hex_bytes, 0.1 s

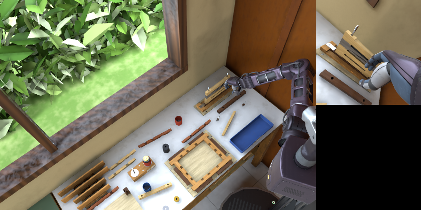R 278 1427 968, -3 100 3, -62 -4 79, 32, tips 13 17 104, 20 62 105, 6 62 105, -9 34 55, -18 33 50. Base. Camera 2397, -9 85 53, 99 10 0

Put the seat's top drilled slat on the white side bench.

8418C677F80080080099E800800800800800800800800800800800800800800800800800800
